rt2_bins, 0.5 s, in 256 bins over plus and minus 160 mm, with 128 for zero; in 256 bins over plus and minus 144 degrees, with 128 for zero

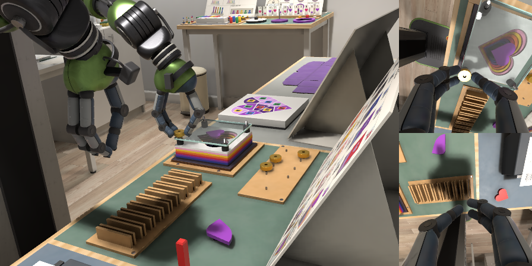R 406 -176 172, 0 0 -100, -1 -100 0, 7, tips 0 -13 145, 12 11 146, -12 11 146. L 346 119 79, -2 0 -100, 98 19 -2, 19, tips 0 19 145, 12 -17 146, -12 -17 146. Base. Camera 850 -637 414, -48 80 -36, 87 49 -8

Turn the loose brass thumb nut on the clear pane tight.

0 128 128 128 128 128 128 241 128 128 128 128 128 128 128 128 128 128 130 130 128 128 177 200 128 131 128 128 125 128 128 126 128 128 128 128
